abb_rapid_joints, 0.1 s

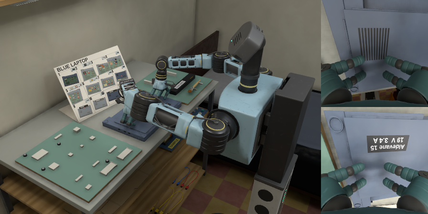R joints 85 36 -90 64 95 -81 -64, 590 -222 854, -1 15 -99, -3 99 15, 34, tips 19 -25 109, 19 25 109, -19 25 109, -19 -25 109. L joints 96 5 -114 53 116 -69 134, 581 13 854, 0 -15 -99, 3 -99 15, 34, tips 19 25 110, 19 -25 110, -19 -25 110, -19 25 110. Torso joints 635. Base. Camera -229 996 1740, 47 -71 -53, -83 -55 0
T_ROB_R: MoveAbsJ [84.7,35.7,-90.3,64.1,95.1,-81.3,-64.2], vmax, fine, tool0;
T_ROB_R: g_MoveTo 33.8;
T_ROB_R: Set_thumb [18.6,-25.0,109.3];
T_ROB_R: Set_index [18.6,25.0,109.2];
T_ROB_R: Set_middle [-18.6,25.0,109.2];
T_ROB_R: Set_ring [-18.6,-24.8,109.4];
T_ROB_L: MoveAbsJ [95.9,5.2,-113.6,52.9,115.7,-69.1,133.7], vmax, fine, tool0;
T_ROB_L: g_MoveTo 34.2;
T_ROB_L: Set_thumb [18.5,25.3,109.5];
T_ROB_L: Set_index [18.6,-25.1,109.5];
T_ROB_L: Set_middle [-18.6,-25.0,109.5];
T_ROB_L: Set_ring [-18.6,25.0,109.9];
Set_torso [635.3];
Set_base [0.0,0.0,0.0];

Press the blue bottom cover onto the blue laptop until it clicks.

T_ROB_R: MoveAbsJ [84.0,35.5,-90.3,63.8,94.8,-80.6,-64.4], vmax, fine, tool0;
T_ROB_R: g_MoveTo 34.0;
T_ROB_R: Set_thumb [18.6,-24.5,109.4];
T_ROB_R: Set_index [18.6,25.8,109.3];
T_ROB_R: Set_middle [-18.6,25.8,109.3];
T_ROB_R: Set_ring [-18.6,-24.5,109.1];
T_ROB_L: MoveAbsJ [95.0,4.7,-113.7,52.2,115.4,-68.6,133.4], vmax, fine, tool0;
T_ROB_L: g_MoveTo 34.4;
T_ROB_L: Set_thumb [18.5,25.8,109.5];
T_ROB_L: Set_index [18.6,-24.9,109.3];
T_ROB_L: Set_middle [-18.6,-24.6,109.3];
